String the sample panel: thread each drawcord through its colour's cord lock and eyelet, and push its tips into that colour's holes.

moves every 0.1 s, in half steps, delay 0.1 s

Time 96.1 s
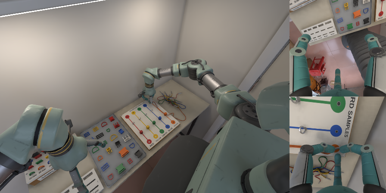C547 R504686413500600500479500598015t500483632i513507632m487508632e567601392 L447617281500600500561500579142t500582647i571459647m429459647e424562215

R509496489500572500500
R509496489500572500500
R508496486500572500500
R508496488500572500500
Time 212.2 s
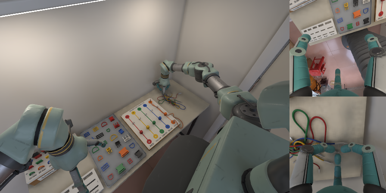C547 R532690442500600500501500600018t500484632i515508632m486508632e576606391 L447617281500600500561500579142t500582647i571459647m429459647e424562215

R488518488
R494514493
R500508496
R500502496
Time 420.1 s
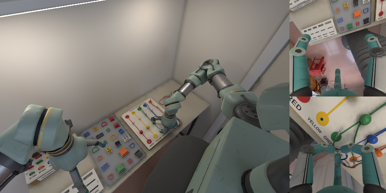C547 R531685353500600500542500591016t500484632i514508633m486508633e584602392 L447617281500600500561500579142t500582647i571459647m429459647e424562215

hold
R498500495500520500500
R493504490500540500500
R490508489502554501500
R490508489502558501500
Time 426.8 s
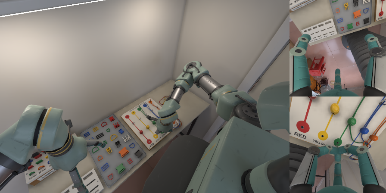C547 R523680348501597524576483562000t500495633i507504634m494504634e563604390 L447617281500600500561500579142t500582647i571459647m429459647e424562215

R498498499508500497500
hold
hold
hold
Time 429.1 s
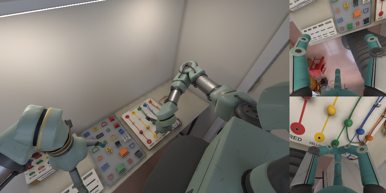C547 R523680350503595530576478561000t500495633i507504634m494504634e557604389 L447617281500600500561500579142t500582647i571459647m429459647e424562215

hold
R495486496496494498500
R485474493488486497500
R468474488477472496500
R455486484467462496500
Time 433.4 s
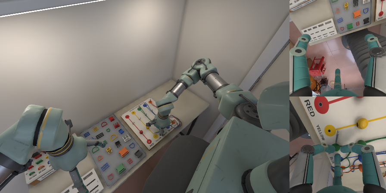C547 R522685352500600500501500600016t500484633i514508633m486508633e573600392 L447617281500600500561500579142t500582647i571459647m429459647e424562215

R506496505500454500500
R505496504500472500500
hold
hold
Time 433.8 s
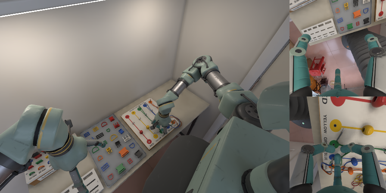C547 R523685354500600500470500595016t500484633i514508633m486508633e574597393 L447617281500600500561500579142t500582647i571459647m429459647e424562215

hold
hold
hold
hold
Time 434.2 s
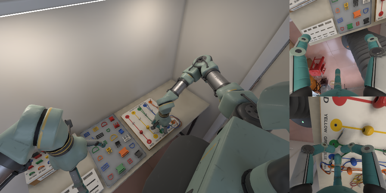C547 R523685354500600500469500595016t500484633i514508633m486508633e574597393 L447617281500600500561500579142t500582647i571459647m429459647e424562215

hold
R498504499500480500500
R497512503500458500500
R493518506500444500500
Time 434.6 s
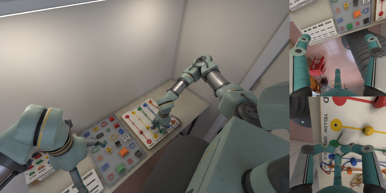C547 R523685354500600500467500594016t500484633i514508633m486508633e574597393 L447617281500600500561500579142t500582647i571459647m429459647e424562215

R492520507502444501500
R496520505500458500500
R499520502500476500500
R501514498500490500500
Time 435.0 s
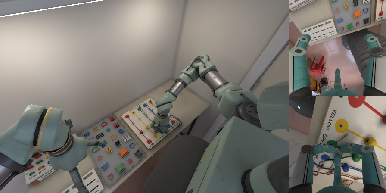C547 R521689355500600500438500578016t500484633i514508633m486508633e571597393 L447617281500600500561500579142t500582647i571459647m429459647e424562215

hold
Rm501500500
Rm501501500
hold
Rt500503500i497498500m503499500
Rt500505500i496497500m504498500
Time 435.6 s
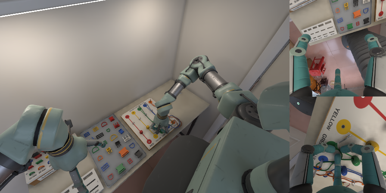C547 R521691355500600500434500575016t500484632i513508633m486508633e570597392 L447617281500600500561500579142t500582647i571459647m429459647e424562215

Ri496497500
Rt500504500i496497500m504497500
Rt500504500i496497500m504497500
Rt500504500i496497500m504498500
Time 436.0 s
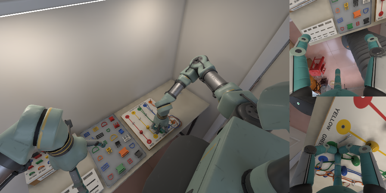C547 R521691355500600500434500575006t500489632i509506632m490506632e570597392 L447617281500600500561500579142t500582647i571459647m429459647e424562215

Rt500504500i496498500m504498500
Rt500505500i496497500m504498500
Rt500505500i495497500m505497500
Rt500501499i499499499m505497499
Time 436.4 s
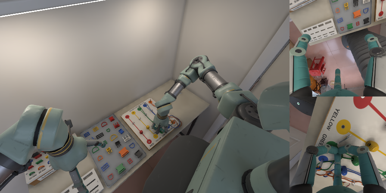C547 R521691355500600500434500575000t500492633i507504634m493504634e570597392 L447617281500600500561500579142t500582647i571459647m429459647e424562215

Rt500504498i496497497m504498497
Rt500506495i493495494m507496494
hold
Rt500506496
hold
R503500499
R503496499
R503492499
R501486498
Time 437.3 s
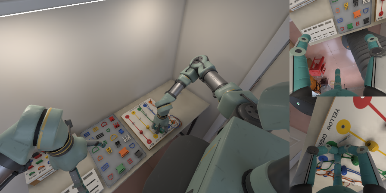C547 R521691355500600500434500575000t500493634i507504634m493504634e570597392 L447617281500600500561500579142t500582647i571459647m429459647e424562215

R501470498
R501454498500502500500
R499444497500514500500
R496442494500530500500e499466502
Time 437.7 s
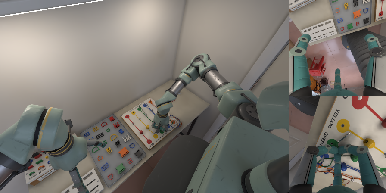C547 R521686355500600500434500575000t500493634i507504634m493504634e571595393 L447617281500600500561500579142t500582647i571459647m429459647e424562215

R491448487500558500500e494484499
R486458483501584498500e487500499
R483466479500600500500e487510499
R481472478500606500500e482518496
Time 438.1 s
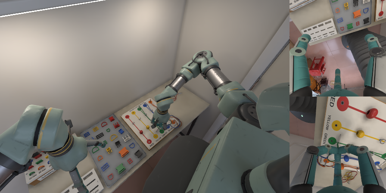C547 R520677354500600500461500592000t500493634i507504634m493504634e571591393 L447617281500600500561500579142t500582647i571459647m429459647e424562215

R478480475500608500500e476524496
R476488470500608500500
R475496469500598500500
R477500472500582500500
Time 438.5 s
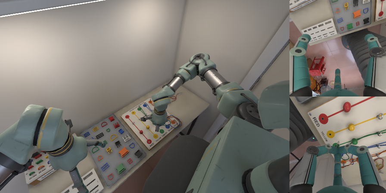C547 R516674350500600500527500596000t500493634i507504634m494504634e568595392 L447617281500600500561500579142t500582647i571459647m429459647e424562215

R484500482500554500500
hold
hold
hold
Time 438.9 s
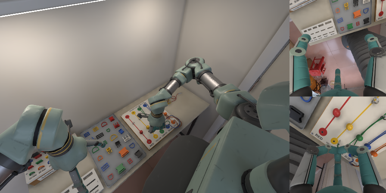C547 R512674346500600500561500579000t500493634i507504634m494504634e563599391 L447617281500600500561500579142t500582647i571459647m429459647e424562215

hold
hold
hold
hold
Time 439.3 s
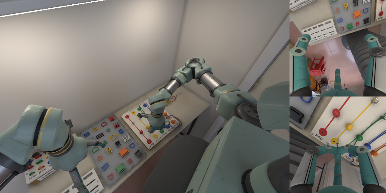C547 R512674346500600500561500579000t500493634i507504634m494504634e563599391 L447617281500600500561500579142t500582647i571459647m429459647e424562215

hold
hold
hold
hold
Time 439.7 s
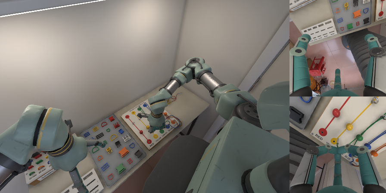C547 R512674346500600500561500579000t500493634i507504634m494504634e563599391 L447617281500600500561500579142t500582647i571459647m429459647e424562215

hold
hold
hold
hold
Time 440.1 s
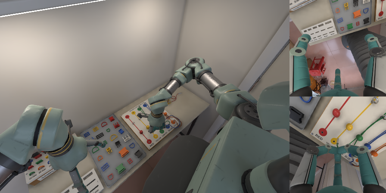C547 R512674346500600500561500579000t500493634i507504634m494504634e564599391 L447617281500600500561500579142t500582647i571459647m429459647e424562215

hold
hold
hold
R503510497500496500500
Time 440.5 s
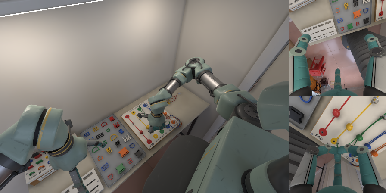C547 R512674346500600500561500579000t500493634i507504634m494504634e564599391 L447617281500600500561500579142t500582647i571459647m429459647e424562215

R509522500500494500500
R525526507500494500500
R538522517
R547522523
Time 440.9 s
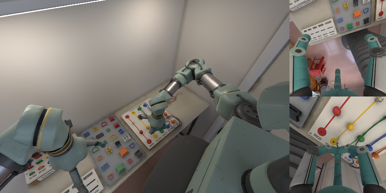C547 R514677346500600500559500581000t500493634i507504634m494504634e565601391 L447617281500600500561500579142t500582647i571459647m429459647e424562215

R545528522
R537536519
R530542516
R520542509
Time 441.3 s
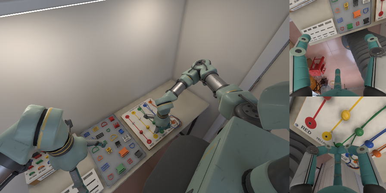C547 R521682351500600500559500581000t500493634i507504634m494504634e574603392 L447617281500600500561500579142t500582647i571459647m429459647e424562215

R511534505
R504520500
R503508499
hold
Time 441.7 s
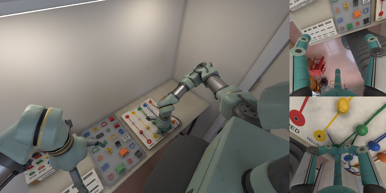C547 R524689352500600500559500581000t500493634i507504634m494504634e577606391 L447617281500600500561500579142t500582647i571459647m429459647e424562215

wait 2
Rt500505496i494497495m505497495
Rt500500497i499500497m500500497
Rt500493499i505503499m495503499
Rt500492499i507504499m493504499
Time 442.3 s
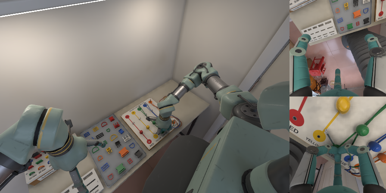C547 R524690352500600500559500581000t500492633i507504633m493504633e577606391 L447617281500600500561500579142t500582647i571459647m429459647e424562215

Rt500492500m493504500
Rt500496500
Rt500499500
hold
R501488498502496501500
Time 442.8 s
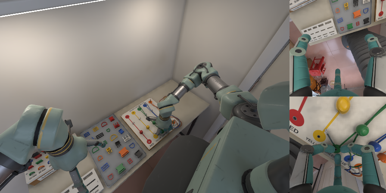C547 R524690352500600500559500581017t500484633i514508633m486508632e577606391 L447617281500600500561500579142t500582647i571459647m429459647e424562215

R501470498502490501500
R500464500500474500500
R499474502500454500500
R498490504500436500500
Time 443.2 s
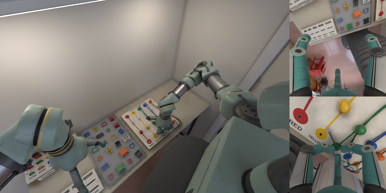C547 R524686352500600500554500584017t500484633i514508633m486508632e577604392 L447617281500600500561500579142t500582647i571459647m429459647e424562215

R496496505500428500500
R496498505500426500500
R496498505500426500500
R498498504500430500500
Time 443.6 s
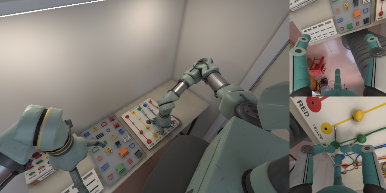C547 R523685353500600500514500599017t500484633i514508633m486508632e575600392 L447617281500600500561500579142t500582647i571459647m429459647e424562215

R498498504500440500500
R499496502500458500500
R500496500500478500500
hold
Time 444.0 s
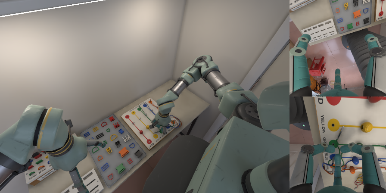C547 R523685354500600500476500597017t500484633i514508633m486508632e574597393 L447617281500600500561500579142t500582647i571459647m429459647e424562215

hold
R501498498
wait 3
R496506494500480500500t500499500i501501500m499500500
R490512489500460500500e468494499
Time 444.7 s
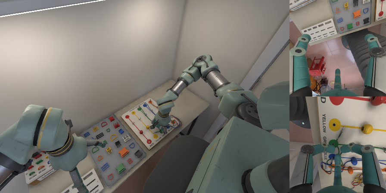C547 R523685354500600500473500596017t500484633i514508633m486508632e574597393 L447617281500600500561500579142t500582647i571459647m429459647e424562215

R486518487500446500500
R486520487502448501500t500499500
R492522490502462501500
R494520493500480500500
